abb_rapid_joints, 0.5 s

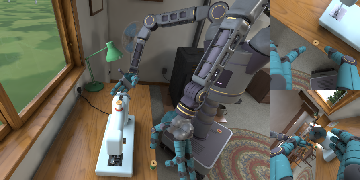R joints 64 81 19 78 71 73 -34, 738 -378 203, 77 62 15, 52 -48 -71, 135, tips 0 -83 232, 37 80 234, 0 80 234, -37 80 234. L joints -20 73 -23 87 -7 1 99, 858 48 107, 41 -4 -91, -17 -98 -4, 80, tips 0 56 232, 37 -162 208, 0 -52 235, -37 -162 208. Torso joints 279. Camera 1262 237 768, -58 -58 -57, -73 68 5
T_ROB_R: MoveAbsJ [63.8,81.0,19.0,77.7,71.3,73.0,-34.3], vmax, fine, tool0;
T_ROB_R: g_MoveTo 134.8;
T_ROB_R: Set_thumb [0.0,-83.0,232.1];
T_ROB_R: Set_index [36.8,80.1,234.5];
T_ROB_R: Set_middle [0.0,80.1,234.4];
T_ROB_R: Set_ring [-36.8,80.2,234.4];
T_ROB_L: MoveAbsJ [-19.9,73.1,-23.4,86.9,-7.4,1.0,99.4], vmax, fine, tool0;
T_ROB_L: g_MoveTo 79.7;
T_ROB_L: Set_thumb [0.0,55.8,232.1];
T_ROB_L: Set_index [36.8,-162.4,208.3];
T_ROB_L: Set_middle [0.0,-52.2,234.5];
T_ROB_L: Set_ring [-36.8,-162.4,208.4];
Set_torso [279.4];

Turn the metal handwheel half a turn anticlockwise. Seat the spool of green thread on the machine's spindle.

T_ROB_R: MoveAbsJ [58.1,76.9,13.3,74.7,69.0,71.1,-4.2], vmax, fine, tool0;
T_ROB_R: g_MoveTo 134.7;
T_ROB_R: Set_thumb [0.0,-82.9,232.1];
T_ROB_R: Set_index [36.9,80.8,234.4];
T_ROB_R: Set_middle [0.0,80.9,234.4];
T_ROB_R: Set_ring [-36.9,80.9,234.4];
T_ROB_L: MoveAbsJ [-19.9,73.7,-23.6,86.7,-7.2,0.2,99.5], vmax, fine, tool0;
T_ROB_L: g_MoveTo 79.9;
T_ROB_L: Set_thumb [0.0,55.2,232.1];
T_ROB_L: Set_index [36.9,-164.7,206.2];
T_ROB_L: Set_middle [0.0,-52.4,234.3];
T_ROB_L: Set_ring [-36.9,-164.7,206.2];
